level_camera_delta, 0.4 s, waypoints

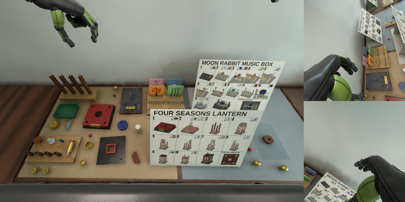R 290 111 433, 0 100 -1, 0 1 100, 96, tips 15 -12 123, 21 106 124, 4 106 125, -13 107 122, -28 104 102. L -224 233 401, 1 100 -3, -88 0 -47, 54, tips 15 -13 124, 24 -82 125, 6 -82 125, -10 -40 66, -21 -39 60. Base. Head 0 55. Camera 682, 0 82 57, 100 0 0

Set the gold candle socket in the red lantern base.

R500500500t500500500i500500500m500500500r500500500 L481574457496555499503t500501500i500500500m500500500r500500500l500500500 B500500500 E499499
